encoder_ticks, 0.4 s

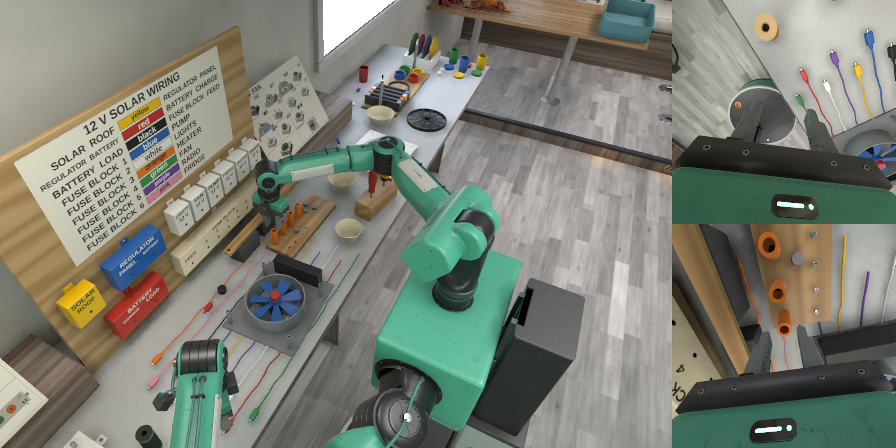R joints 92 40 -96 80 92 -86 130, 686 -265 110, 0 0 -100, -100 0 0, 34. L joints 114 75 -102 132 102 -94 -74, 408 335 209, 0 1 -100, 76 -65 -1, 56. Torso joints 601. Base. Camera 14 584 1160, 33 -63 -70, -88 -47 1
3090,2500,960,2964,3094,1072,3531,34,3342,2898,890,3545,3206,973,1207,56,601,0,0,2048

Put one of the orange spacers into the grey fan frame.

3069,2498,936,2963,3083,1116,3534,34,3350,2897,895,3542,3217,964,1206,56,593,0,0,2048
